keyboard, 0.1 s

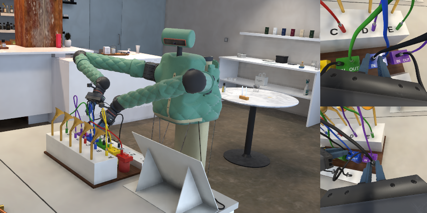R -397 568 2025, -31 72 -62, -89 1 45, 12. L -321 634 1856, -61 76 -25, -38 0 92, 23. Base. Camera 780, 2 25 97, 100 -6 0

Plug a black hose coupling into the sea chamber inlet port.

R> d13 f7 w1 e4 x12 L> d5 r14 w2
